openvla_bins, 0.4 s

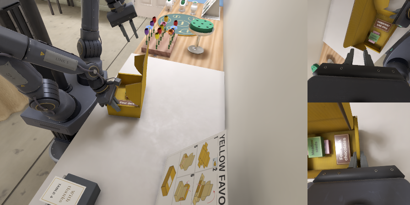R -166 24 825, 38 66 65, -9 73 -68, 9. L -94 -284 763, 33 67 67, -93 36 10, 29. Base. Camera 686, 6 -68 -73

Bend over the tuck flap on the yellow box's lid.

128 128 128 128 128 128 0 173 153 107 145 149 174 117 128 128 128
